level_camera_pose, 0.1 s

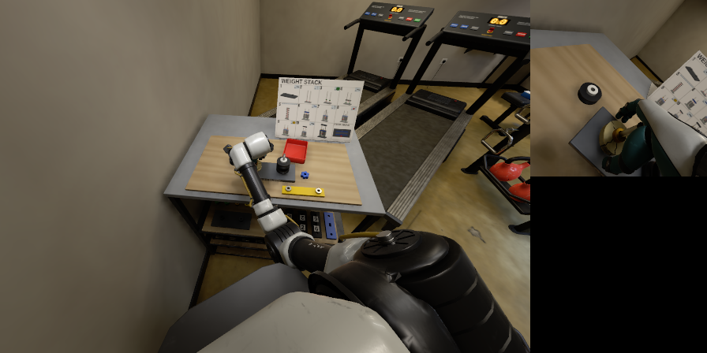R -44 566 548, 0 100 0, -7 0 100, 71, tips 15 4 125, 24 90 126, 6 90 126, -10 40 66, -21 39 59. Base. Head -28 49. Camera 1506, 0 76 64, 100 0 0
R489641387500600500493500600071t500500500i500500500m500500500r500500500l500500500 B500500500 E500500

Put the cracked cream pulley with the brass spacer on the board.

R489641387500600500493500600067t500506500i500495500m500495500r500500499l501500500
